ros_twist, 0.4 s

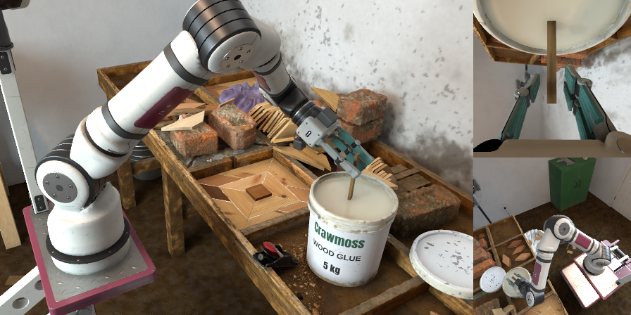R 835 -182 286, 36 -78 -52, 91 41 2, 38. Camera 183 -789 818, 43 74 -52, 87 -49 1

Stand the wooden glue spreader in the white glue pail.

twist: {linear: {x: -0.005, y: 0.010, z: 0.011}, angular: {x: 0.00, y: 0.00, z: 0.00}}
gripper: {position: 0.080}
